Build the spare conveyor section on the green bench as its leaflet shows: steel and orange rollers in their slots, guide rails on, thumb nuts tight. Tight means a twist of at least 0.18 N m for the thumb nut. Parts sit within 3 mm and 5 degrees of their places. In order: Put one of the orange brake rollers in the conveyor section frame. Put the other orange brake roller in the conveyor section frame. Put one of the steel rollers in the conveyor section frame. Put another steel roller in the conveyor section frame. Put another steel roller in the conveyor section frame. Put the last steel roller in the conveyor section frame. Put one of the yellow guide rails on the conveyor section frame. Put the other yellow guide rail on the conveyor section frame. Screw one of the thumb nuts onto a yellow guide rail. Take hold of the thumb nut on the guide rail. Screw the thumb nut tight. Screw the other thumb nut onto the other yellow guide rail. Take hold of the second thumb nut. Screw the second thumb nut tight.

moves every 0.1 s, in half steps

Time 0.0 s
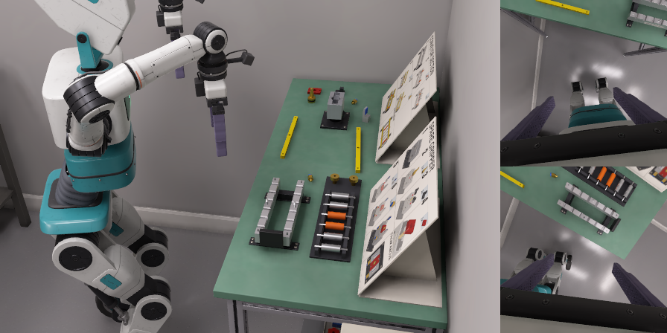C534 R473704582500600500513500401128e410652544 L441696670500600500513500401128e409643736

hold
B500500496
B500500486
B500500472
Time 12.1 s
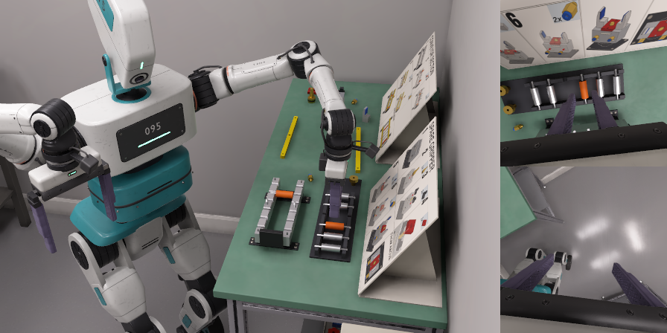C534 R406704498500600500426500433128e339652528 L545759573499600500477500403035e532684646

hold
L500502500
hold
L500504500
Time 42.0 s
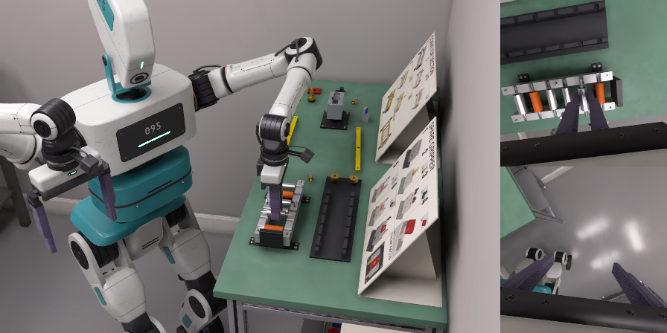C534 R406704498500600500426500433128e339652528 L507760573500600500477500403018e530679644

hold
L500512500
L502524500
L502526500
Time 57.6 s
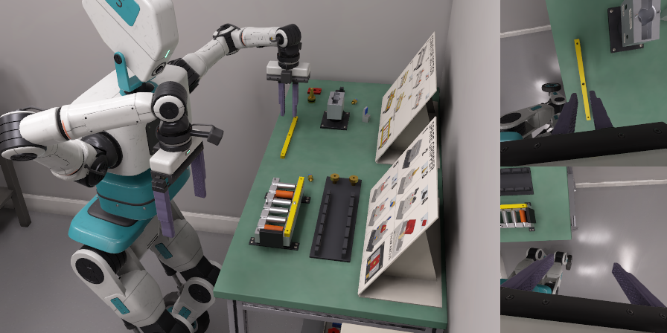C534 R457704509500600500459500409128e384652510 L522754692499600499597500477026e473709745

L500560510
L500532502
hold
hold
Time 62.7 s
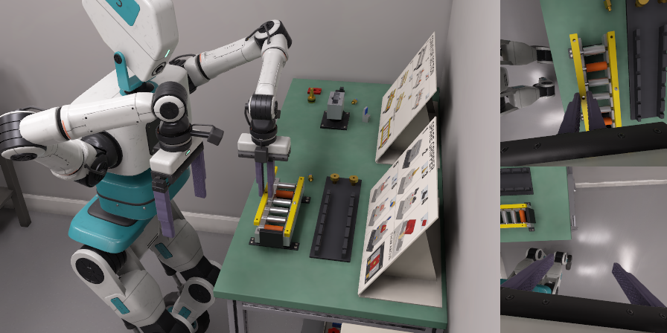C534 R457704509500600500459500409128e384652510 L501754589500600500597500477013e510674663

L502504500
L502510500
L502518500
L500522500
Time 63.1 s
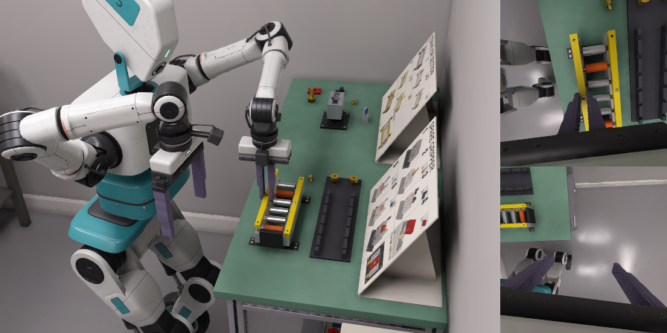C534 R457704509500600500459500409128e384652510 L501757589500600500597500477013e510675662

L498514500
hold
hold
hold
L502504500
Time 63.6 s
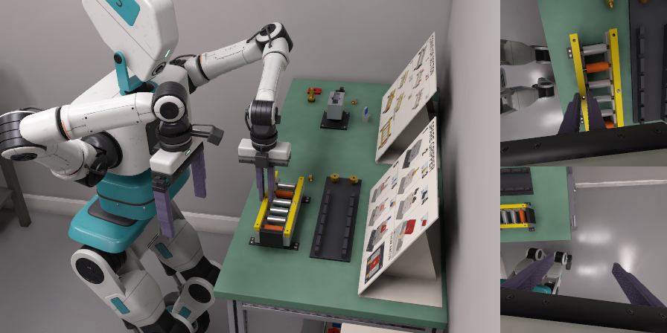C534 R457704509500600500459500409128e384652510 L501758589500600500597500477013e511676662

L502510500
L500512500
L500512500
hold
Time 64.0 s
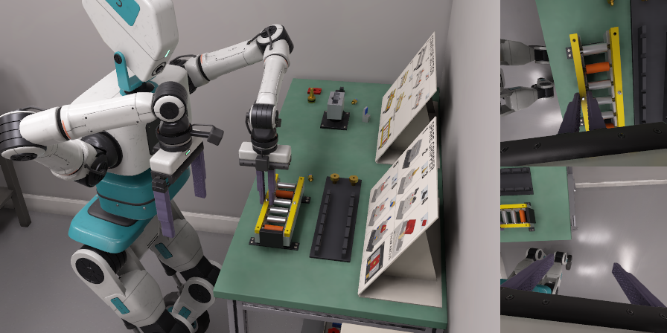C534 R457704509500600500459500409128e384652510 L501761589500600500597500477013e511677662

L500502500
hold
hold
L500500500500498500510
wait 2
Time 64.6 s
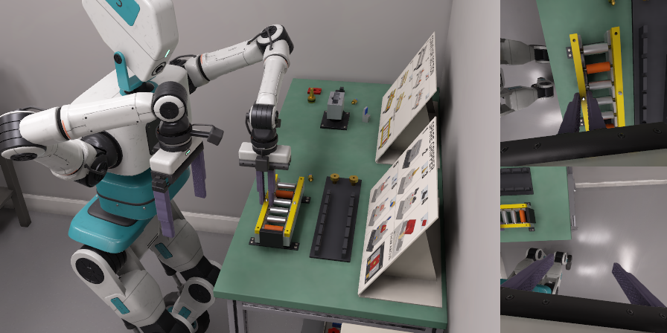C534 R457704509500600500459500409128e384652510 L501761589500600500597500477013e511677662

hold
hold
hold
L500486500502498500500
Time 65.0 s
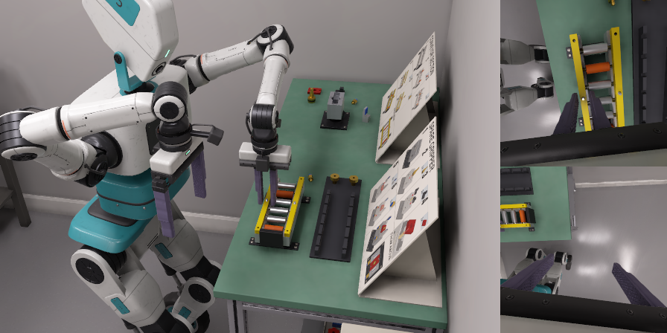C534 R457704509500600500459500409128e384652510 L501761589500600500597500477023e511677662

L502460502502494500500
L518452512500478500503
L542464532498454500500e494478540
L562480548500436500506
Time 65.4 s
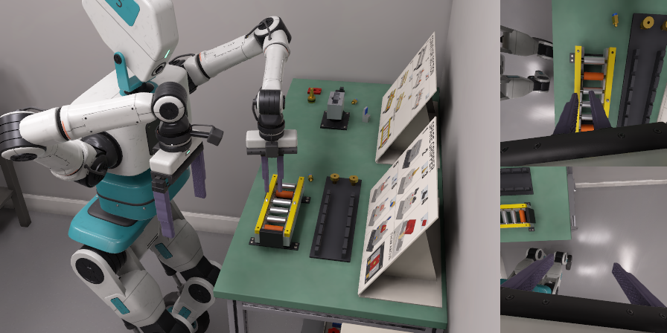C534 R457704509500600500459500409128e384652510 L507752594500600500600500503029e510673667

L572490554500426500500
L578496556500426500503
L578498558500430500500
L578500558500432500503
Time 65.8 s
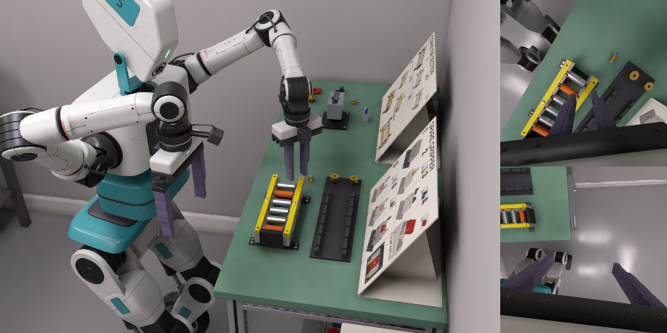C534 R457704509500600500459500409128e384652510 L524751606500600500583501555035e510673678

L578500558502432500500e496498534
L578500556502432498503
L576500556500432498500
L574508556500430498504
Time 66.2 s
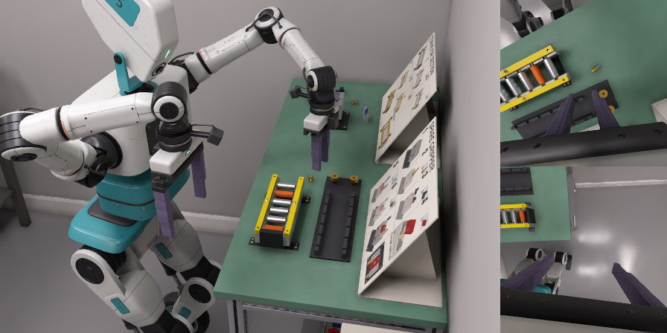C534 R457704509500600500459500409128e384652510 L542751619500600499544501590042e510673686

L572520552502424500500
L554534540502428500500
L528544522500444498500
L510536508500466498500e508522506
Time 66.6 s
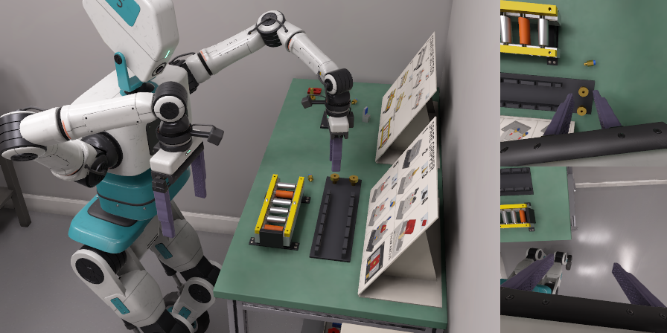C534 R458704509500600500459500409128e384652510 L551759626500600500497500600042e511677688

L504516500500486498500e506516502
L502504500e502504500
hold
hold
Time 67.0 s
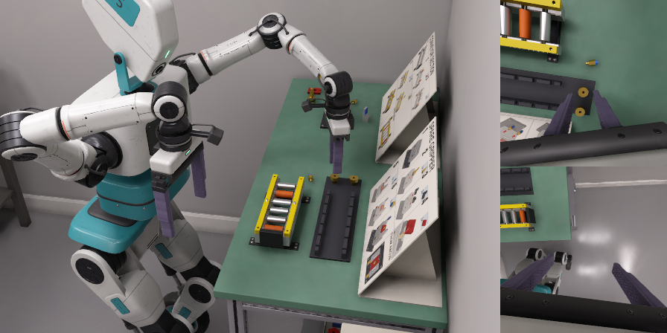C534 R457704509500600500459500409128e384652510 L552760626500600500493500600042e512679689

L498522500
L498544498
L498550500
L500542500500502500500
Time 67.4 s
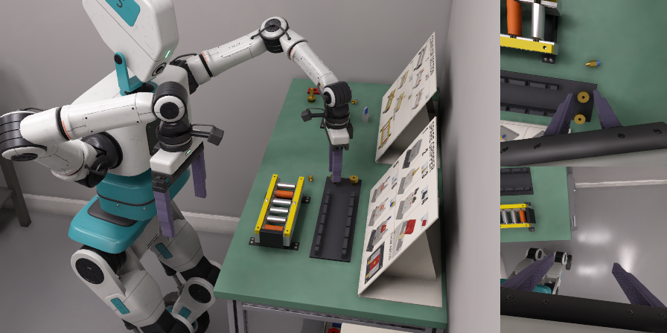C534 R458704509500600500459500409128e384652510 L551768626500600500494500600042e513682688

L500524500
hold
L500500498500500500500
L500500500500500500460
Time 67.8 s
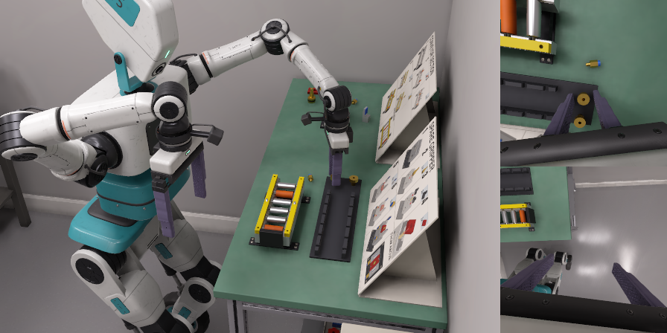C534 R457704509500600500459500409128e384652510 L551771626500600500494500600042e513683688

L500500500500500500460
L500500500500500500460
L500500500500500500472
hold
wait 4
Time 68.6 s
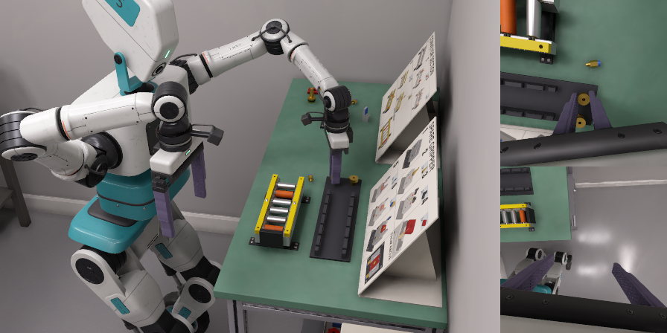C534 R457704509500600500459500409128e384652510 L551771626500600500494500600024e513683688

L500470500500498500500
L498440498500492500500
L486420490500478500500
L472416480502462500500
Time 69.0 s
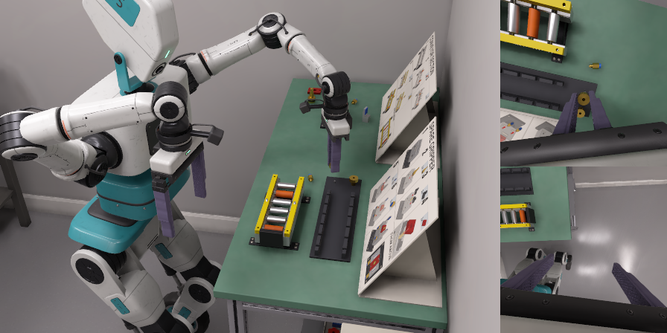C534 R458704509500600500459500409128e384652510 L549757625501600500482500598024e512679689

L452432464502452500500
L434454452500450502500
L424478446500456502500e484462470
L420492442500460500500
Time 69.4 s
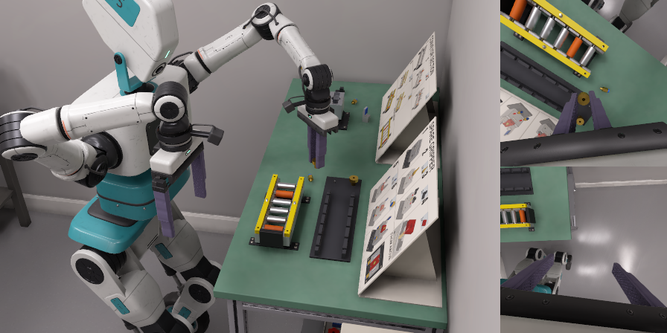C534 R457704509500600500459500409128e384652510 L535749614500600501449500586024e508669684

L418498440500460500500
L418500440500462502500
L418500442500462502500
L418500442498462500500
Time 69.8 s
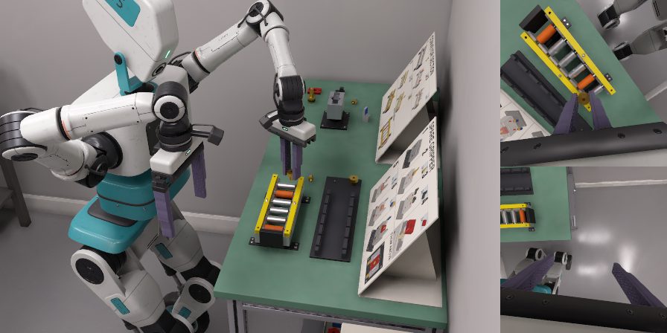C534 R458704509500600500459500409128e384652510 L516749601500600501426500567024e505663673

L418500440498462500500
L422502444500462502500
L442514458500466502500
L464524474498472500500
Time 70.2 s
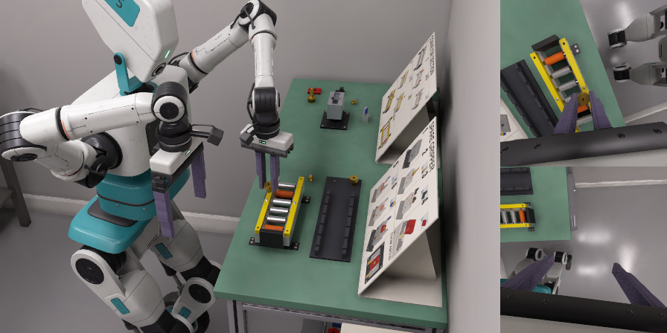C534 R457704509500600500459500409128e384652510 L502750591500600501412500547024e500658661

L484520488
L496506498500496500500
hold
hold
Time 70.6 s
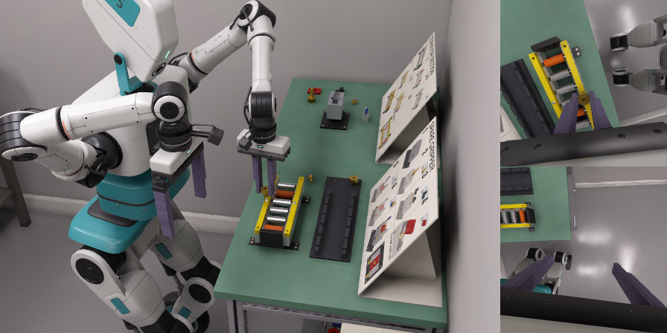C534 R457704509500600500459500409128e384652510 L500753590500600501409500541024e499658659

L504504498498500502500
L506508496
L504514496
L500516498
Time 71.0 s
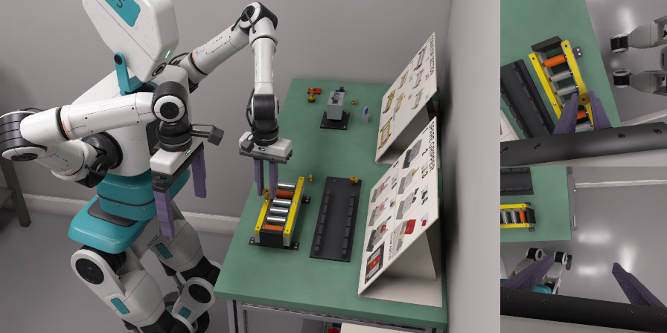C534 R458704509500600500459500409128e384652510 L501755589499600500409499541024e500659659

L500512500
hold
hold
L500504500500546500500
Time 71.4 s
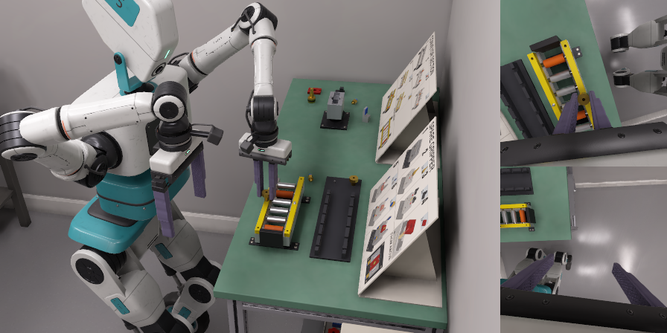C534 R457704509500600500459500409128e384652510 L501755589500600500411500545024e500660659

L500504500500590500500
L500504500498606500500e522526508
L500504500498608500500
L500504500500608500500
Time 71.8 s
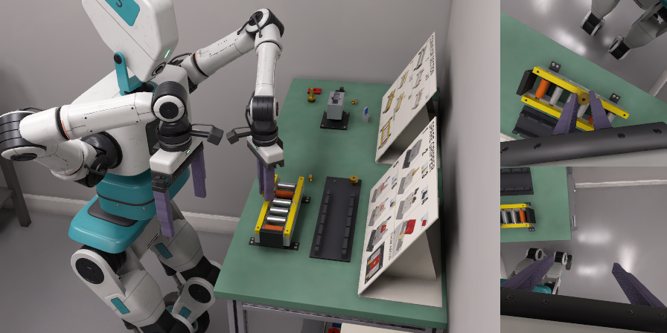C534 R457704509500600500459500409128e384652510 L501755589500600500470500595024e505665661

L500504500498608500500
L502504500498608500500
L502504500498608500500
L502504500498608500500
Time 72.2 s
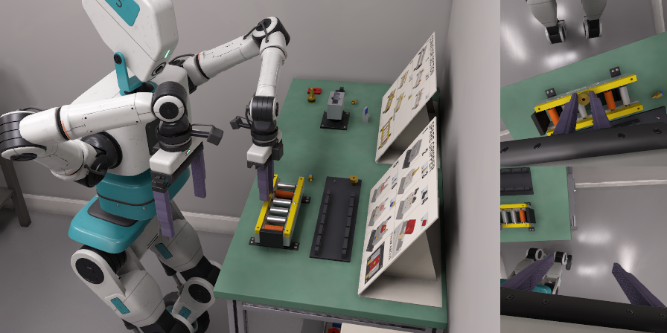C534 R457704509500600500459500409128e384652510 L501755589500600500549500587024e509672662

L502504500500608500500e512522504
L502504500498608500500
L502504500498608500500
L502504500500606500500
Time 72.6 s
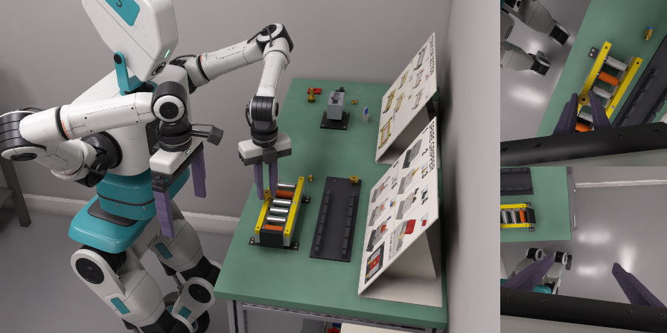C534 R457704509500600500459500409128e384652510 L501755589500600500597500524024e511677663

L502504500500606500500
L502504500498608500500e508520502
L502504500500608500500
L502504500500608500500
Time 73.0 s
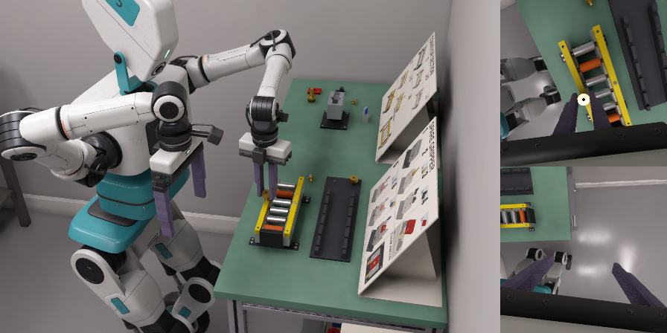C534 R457704509500600500459500409128e384652510 L501755589500600500584500446024e513681663

L502504498500608500500
L502504498500608500500
L502504498498608500500e504514502
L502504498498608500500
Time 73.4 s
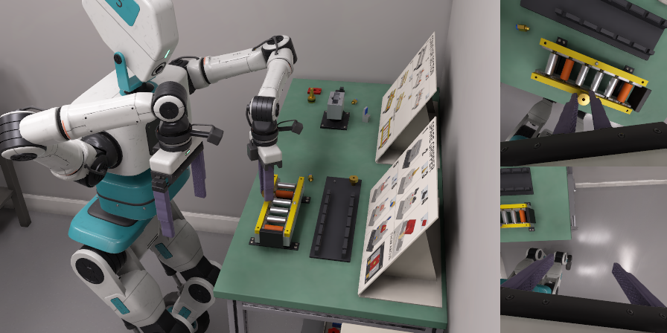C534 R457704509500600500459500409128e384652510 L501755589500600500529500404024e514685663

L502504498500608500500
L502504498500608500500
L500504498498608500500
L500502498498608500500
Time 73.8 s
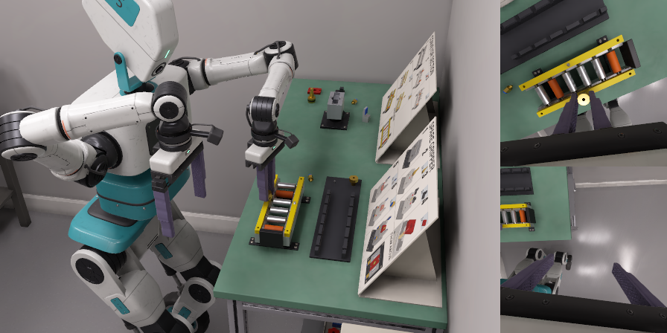C534 R457704509500600500459500409128e384652510 L501755589500600500441500419024e515689663

L500504498498608500510e502510500
L500504498498608500508
L500504498500592500500
L500502500500516500500
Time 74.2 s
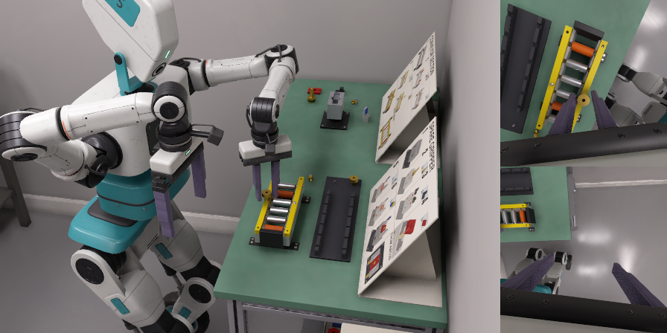C534 R458704509500600500459500409128e384653510 L501756589499600500404500474033e516692662

L500500500500434500500
L500500500500398500500
L500500500500392500500e496480500
L500498500500390500500
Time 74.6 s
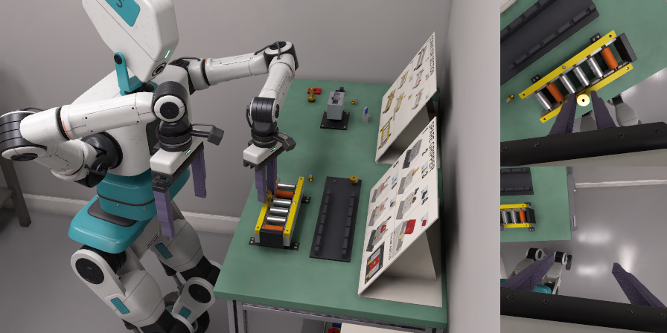C534 R458704509500600500459500409128e384652510 L501756589500600500439500421032e515689663

L500500500500390500500
L500500500500390500500
L500500500500392500500
L500500500500392500500e494480502
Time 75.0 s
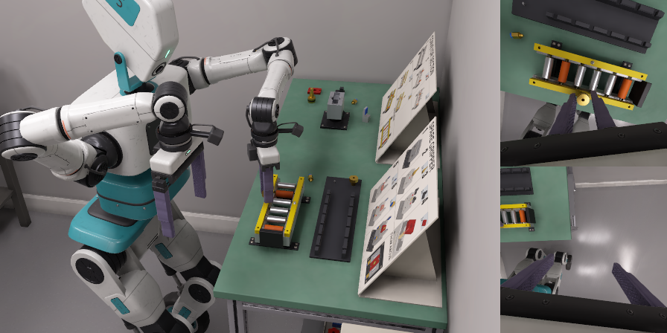C534 R457704509500600500459500409128e384652510 L501756589500600500528500404032e515686663

L500500500500390500500
L500500500500390500500
L500500500500392500500
L500500500500392500500
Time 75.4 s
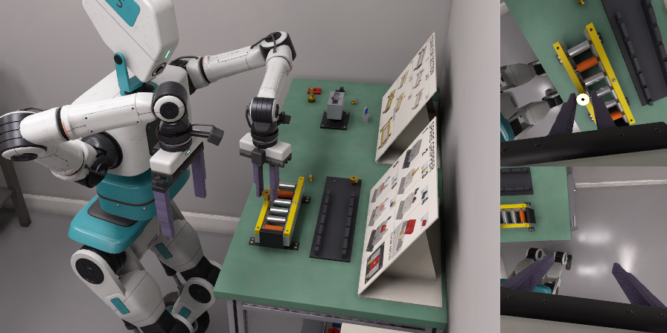C534 R457704509500600500459500409128e384652510 L501756589500600500590500457032e513682663

L500500500500390500500e492476502
L500500500498390500500
L500498502500392500500
L500500502500392500500
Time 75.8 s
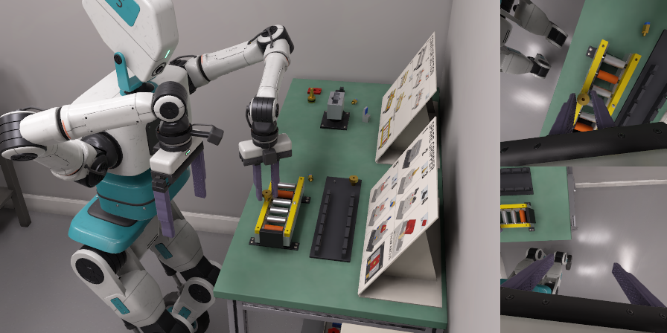C534 R457704509500600500459500409128e384652510 L501756589500600500592500538032e512678663

L500500498500392500500e488472498
L500500500500392500500
L500500500500390500500
L500500500500390500500
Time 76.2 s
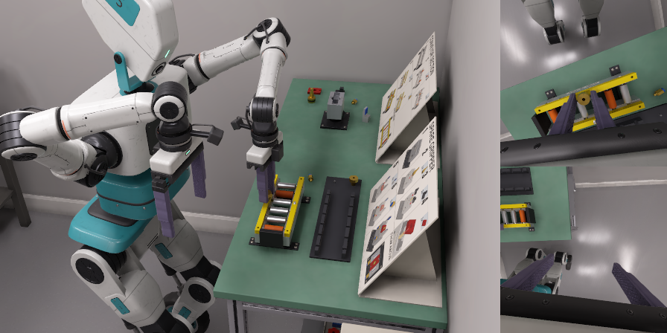C534 R457704509500600500459500409128e384652510 L501756589500600500533500594032e509672662

L500498500500392500500
L500500500500392502500e480470494
L500500500500392500468
L500500500500392500500
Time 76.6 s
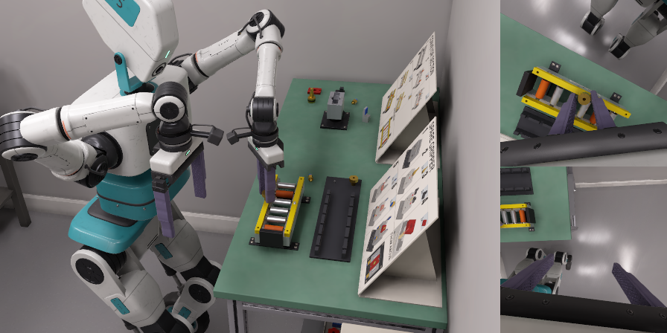C534 R457704509500600500459500409128e384652510 L501756589500600499462500593032e505666661

L500500500500406500500
L500500500500484500500
L500500500500566500500
L500500500500602500500
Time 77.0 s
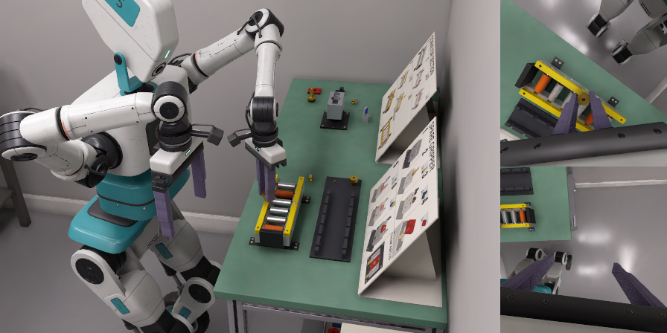C534 R458704509500600500459500409128e384652510 L501756589500600500458500591024e504665661

L500500500500610500500
L500500500500610500500
L500500500500608500500
L500500500500608500500e514522504
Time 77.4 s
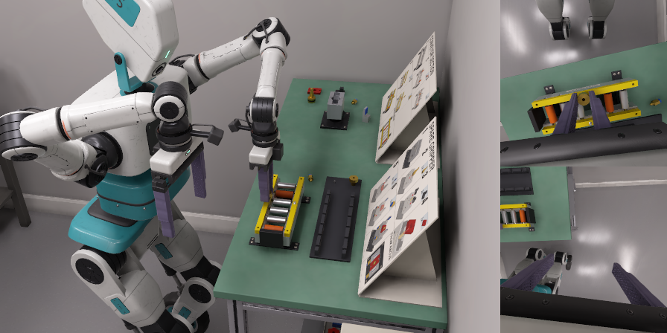C534 R458704509500600500459500409128e384652510 L501756589500600500540500592024e509672662

L500500500500610500500
L500498500500610500500
L500498500500608500500
L500498500498608500500
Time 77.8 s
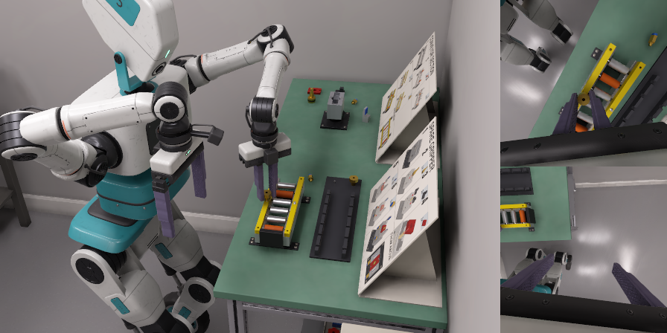C534 R458704509500600500459500409128e384652510 L501756589500600500595500532024e511677663

L500498500498610500500e508518504
L500498500500610500500
L500498500500608500500
L502498500500608500500
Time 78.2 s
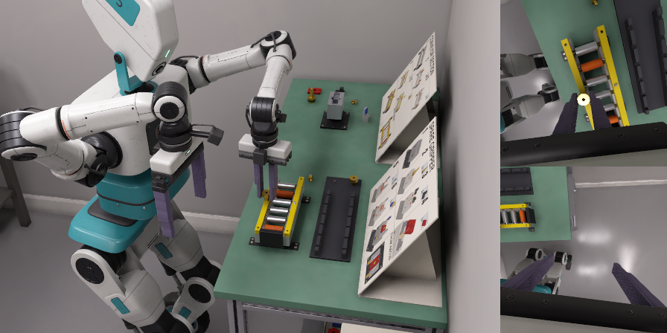C534 R458704509500600500459500409128e384652510 L501756589500600500592500461024e513682663

L502498500500610500500
L502498500500610500500e504514500
L502498500500608500500
L500498500498608500500
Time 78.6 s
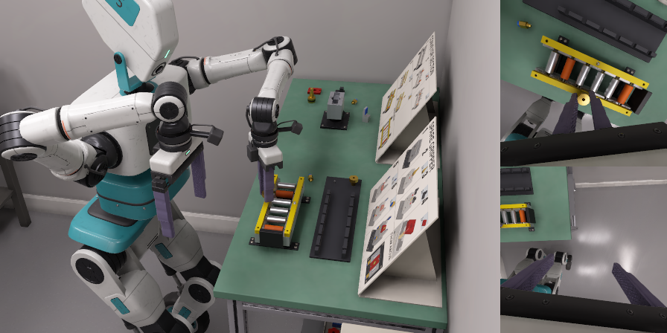C534 R457704509500600500459500409128e384652510 L501756589499600500522500403024e515686663

L502498500498610500500
L502498500500610500500e502510498
L502498498500608498500
L502498498498608500500
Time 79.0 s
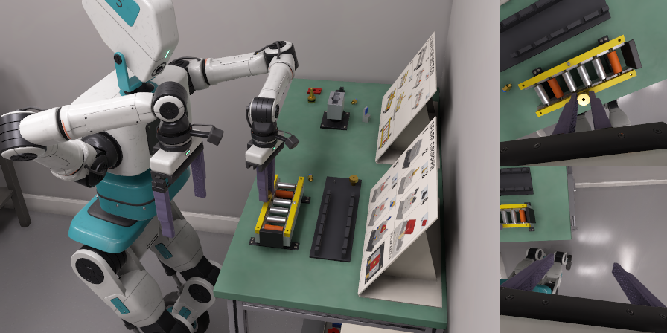C534 R457704509500600500459500409128e384652510 L501756589499600500443500418024e515689663

L502498498498610500510
L502498500498610498508
L502498498498602498500e502508502
L502498498500562500500
